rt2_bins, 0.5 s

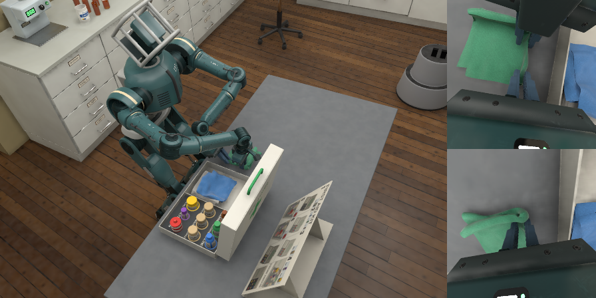R 517 -66 15, -6 8 -100, 1 -100 -8, 15. L 439 -74 18, 55 8 -83, 3 -100 -7, 9. Base. Camera 1073 -1016 1343, -38 55 -74, 87 49 -8

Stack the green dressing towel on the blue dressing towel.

0 128 128 129 128 128 128 223 128 129 129 128 129 129 245 128 128 128
